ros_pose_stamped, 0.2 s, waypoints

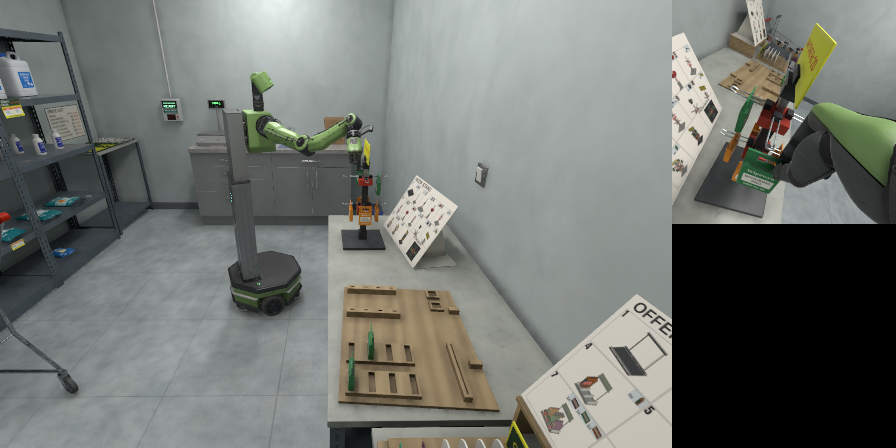R 343 -787 1170, 8 -12 -99, -51 -86 7, 0, tips 15 40 125, 16 53 126, 6 45 64, -10 42 57. Base. Camera -344 -2148 1579, 35 84 -42, 92 -39 1
pose: {position: {x: 0.3427, y: -0.7868, z: 1.1703}, orientation: {x: 0.963, y: -0.260, z: 0.056, w: 0.049}}
gripper: {position: 0.0000}
thumb: {thumb_x: 0.0152, thumb_y: 0.0401, thumb_z: 0.1247}
index: {index_x: 0.0164, index_y: 0.0527, index_z: 0.1259}
middle: {middle_x: 0.0063, middle_y: 0.0446, middle_z: 0.0645}
ring: {ring_x: -0.0100, ring_y: 0.0420, ring_z: 0.0570}
base: {forward: 0.0000, left: 0.0000, turn_left: 0.000}

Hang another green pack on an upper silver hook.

pose: {position: {x: 0.3398, y: -0.7943, z: 1.1714}, orientation: {x: 0.967, y: -0.244, z: 0.054, w: 0.044}}
thumb: {thumb_x: 0.0175, thumb_y: 0.0496, thumb_z: 0.1217}
index: {index_x: 0.0172, index_y: 0.0464, index_z: 0.1242}
middle: {middle_x: 0.0063, middle_y: 0.0446, middle_z: 0.0644}
ring: {ring_x: -0.0100, ring_y: 0.0420, ring_z: 0.0569}
